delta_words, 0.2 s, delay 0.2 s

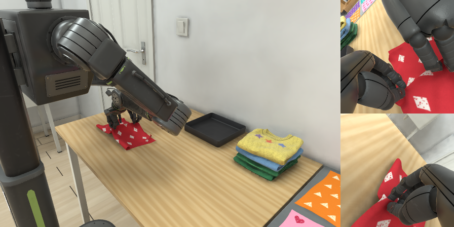R -251 504 953, 5 100 5, -68 0 73, 0, tips 15 38 102, 20 49 105, 3 48 105, -11 43 102, -24 45 91. L -175 504 1016, 0 100 0, -68 0 73, 0, tips 13 -41 102, 18 -50 105, 3 -47 104, -11 -44 102, -23 -46 92. Base. Camera 1311, 0 42 91, 100 1 0

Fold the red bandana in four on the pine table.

R down 5 open 1t501519490i497486494m500494497r500500500l500500500 L down 5 open 1t503484491i498513494m500505498r500500500l500500500 B500500500
